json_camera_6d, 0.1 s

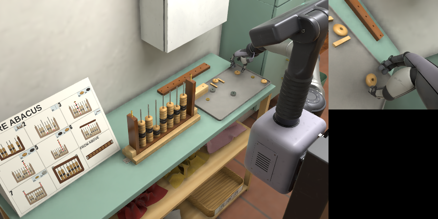R 344 -193 1796, 0 75 67, -70 -48 53, 36, tips 12 15 104, 20 64 105, 6 64 105, -8 34 55. Base. Camera 1086, 0 -75 -66
{"arm": {"position": [0.344, -0.193, 1.796], "rotation": [-0.717, 0.464, -0.520, -0.697, -0.478, 0.535], "gripper": 0.036, "thumb": [0.012, 0.015, 0.104], "index": [0.020, 0.064, 0.105], "middle": [0.006, 0.064, 0.105], "ring": [-0.008, 0.034, 0.055]}, "base": [0.000, 0.000, 0.000]}

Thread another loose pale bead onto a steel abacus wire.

{"arm": {"position": [0.344, -0.181, 1.808], "rotation": [-0.718, 0.463, -0.520, -0.696, -0.478, 0.535], "gripper": 0.036, "thumb": [0.012, 0.016, 0.104], "index": [0.020, 0.064, 0.105], "middle": [0.006, 0.063, 0.105], "ring": [-0.008, 0.034, 0.055]}, "base": [0.000, 0.000, 0.000]}
